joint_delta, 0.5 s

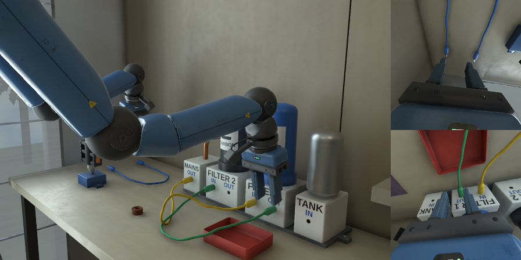R joints 3 30 73 3 -91 -13, 657 -236 101, 21 4 -98, -17 98 0, 36. L joints 16 30 81 -13 -102 75, 598 417 148, 8 25 -97, -99 -7 -10, 47. Torso joints 777. Base. Camera 83 -827 410, 52 83 -19, 85 -53 1

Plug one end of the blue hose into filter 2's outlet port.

R556510596512389453500 L519654206509571558500
